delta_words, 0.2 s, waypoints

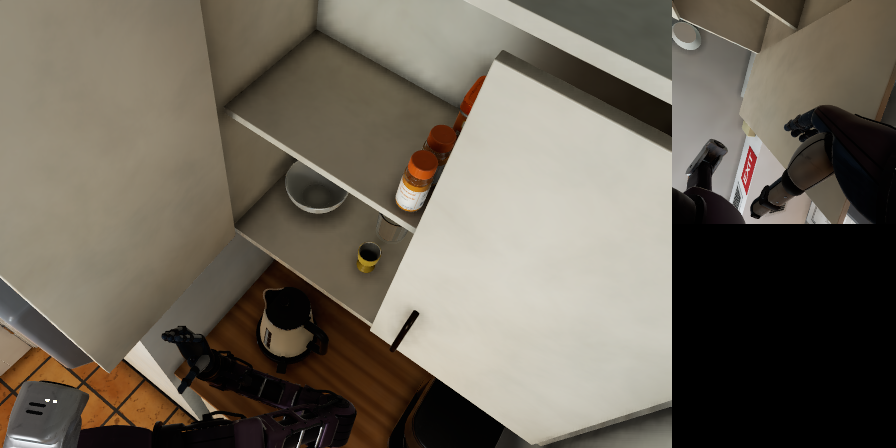R -200 965 259, -33 -73 -60, -12 -60 79, 81, tips 12 -10 103, 18 89 104, 3 90 105, -11 90 103, -22 85 87. Camera 2359, 8 86 51, 100 -9 0

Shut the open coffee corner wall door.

R left 5 down 25 near 7 tipnear 7 ccw 8 tipleft 1t500500500l499503498
